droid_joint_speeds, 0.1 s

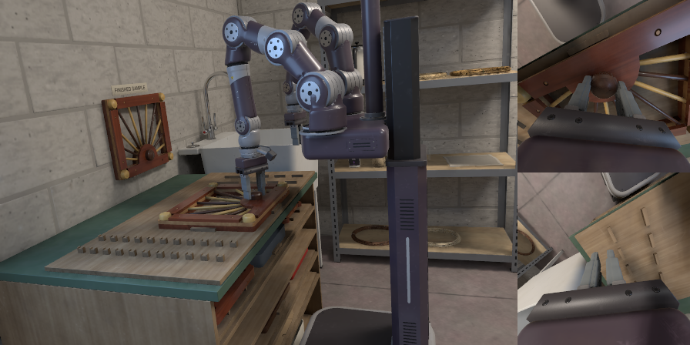R joints 32 9 33 122 0 16 -15, 284 -329 155, -1 1 -100, 29 96 0, 14. L joints -16 38 17 129 -1 -5 -16, 314 112 68, 1 0 -100, 55 84 0, 45. Torso joints 695. Base. Camera -188 1314 435, 36 -90 -22, -93 -35 -10

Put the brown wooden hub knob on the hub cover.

[-0.01, 0.00, 0.00, 0.00, -0.01, 0.00, 0.02, 0.85, 0.04, 0.03, -0.04, 0.02, -0.05, -0.02, -2.12, 0.62, 0.000, 0.000, 0.000, 0.00]
